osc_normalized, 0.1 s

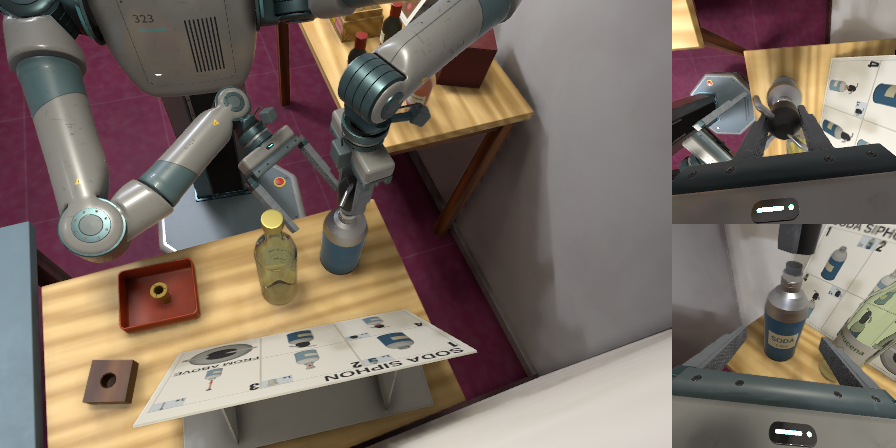R 442 207 140, 71 53 -47, 60 -80 0, 128. L 508 258 262, 0 0 -100, 98 18 0, 49. Base. Camera 906 79 922, -46 18 -87, 24 97 8

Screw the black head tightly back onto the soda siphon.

[0.075, 0.056, -0.047, 0.000, 0.000, 0.000, -1.00, 0.003, 0.000, -0.050, 0.000, 0.000, 0.000, 0.39, 0.000, 0.000, 0.000]
